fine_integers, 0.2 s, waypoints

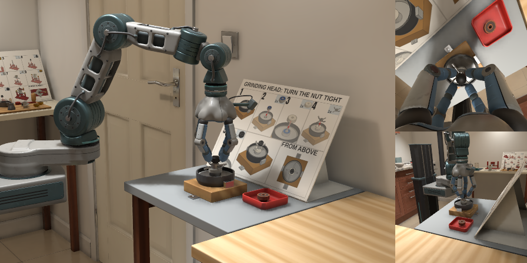R 465 -386 109, 0 0 -100, -98 -22 0, 34, tips 0 -27 157, 26 0 157, 0 26 157, -26 0 157. Base. Camera -409 -1645 523, 53 82 -22, 84 -54 0
46485,-38637,10941,24514,-19632,23,3405,0,-2657,15740,2645,0,15725,0,2648,15719,-2611,0,15746,0,0,0

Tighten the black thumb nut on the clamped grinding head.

46423,-38698,10946,28539,-13121,25,3457,0,-2674,15694,2662,0,15720,0,2659,15670,-2609,0,15692,20,0,1
